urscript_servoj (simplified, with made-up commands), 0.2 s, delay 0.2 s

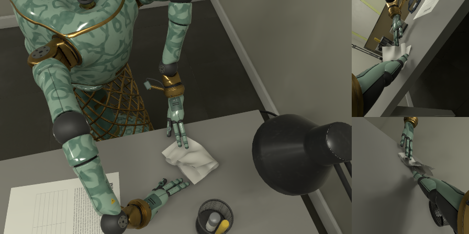R joints 104 30 -6 49 -133 69 49, 465 -282 743, 14 11 -98, 26 95 14, 24, tips 47 87 63, 23 121 81, 4 127 87. L joints 122 -12 31 116 12 36 -43, 368 -39 732, 17 2 -98, -67 74 -10, 26, tips 47 -87 62, 22 -120 82, 3 -130 84. Torso joints 553. Camera 603 -443 1505, -29 47 -84, 85 53 0
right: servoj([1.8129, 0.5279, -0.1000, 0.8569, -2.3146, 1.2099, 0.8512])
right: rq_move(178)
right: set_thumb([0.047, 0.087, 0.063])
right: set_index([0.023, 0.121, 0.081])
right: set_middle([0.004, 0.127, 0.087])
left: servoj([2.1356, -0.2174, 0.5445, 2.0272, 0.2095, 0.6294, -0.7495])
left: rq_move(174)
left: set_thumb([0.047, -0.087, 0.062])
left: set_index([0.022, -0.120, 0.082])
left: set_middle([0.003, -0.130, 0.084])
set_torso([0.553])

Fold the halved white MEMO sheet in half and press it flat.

right: servoj([2.3054, 0.4226, -0.2677, 1.4481, -2.2664, 0.8821, 0.8902])
right: rq_move(176)
right: set_thumb([0.046, 0.087, 0.063])
right: set_index([0.022, 0.120, 0.081])
right: set_middle([0.004, 0.130, 0.084])
left: servoj([2.1369, -0.2316, 0.5329, 2.0073, 0.2327, 0.5878, -0.7551])
left: rq_move(222)
left: set_index([0.020, -0.119, 0.083])
left: set_middle([0.006, -0.121, 0.094])
